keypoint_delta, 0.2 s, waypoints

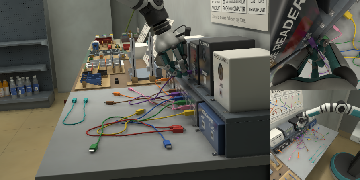R 148 242 1255, 39 92 -9, -90 40 19, 24, tips 0 28 100, 15 -5 148, 10 13 147, -9 12 146, -15 -6 148. Base. Camera 379, -2 23 97, 100 7 0

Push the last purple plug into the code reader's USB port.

R498499490491505516516493503t500500500i492501496m500500500r505496497l503500498 B500500500
